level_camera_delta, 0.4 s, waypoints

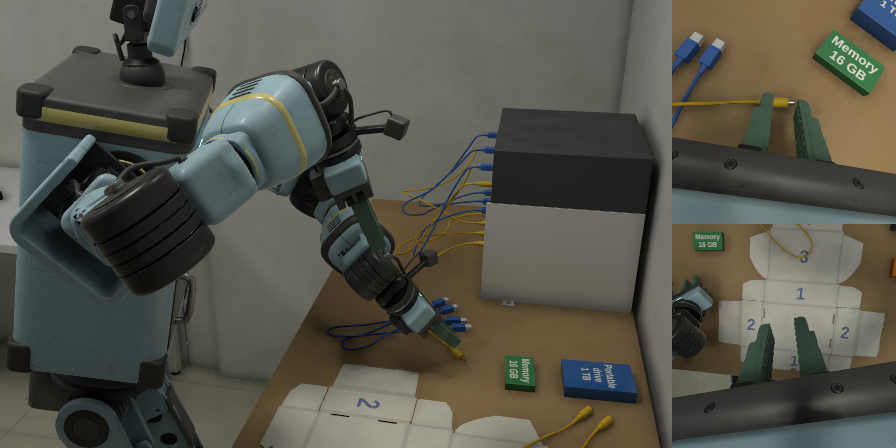R 45 415 944, 38 92 1, 5 -1 -100, 22. L 192 730 1213, 68 70 19, 26 0 -96, 22. Base. Camera 1632, -1 39 92, 100 2 0

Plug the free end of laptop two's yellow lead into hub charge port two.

R500500500 L508502505500554501500 B500500500
